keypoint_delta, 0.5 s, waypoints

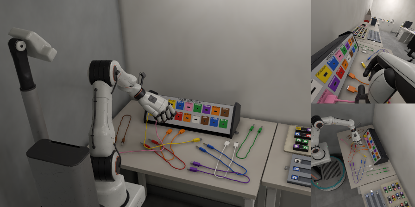R -27 1065 1710, 19 93 30, 86 0 -52, 16, tips 24 40 155, 24 94 157, 9 61 105, -14 57 94, -31 55 84. Base. Camera 1178, -3 50 87, 100 7 0

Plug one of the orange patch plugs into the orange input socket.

R511521510509495508501495513t500500500i500500500m500501500r500500500l501500500 B500500500
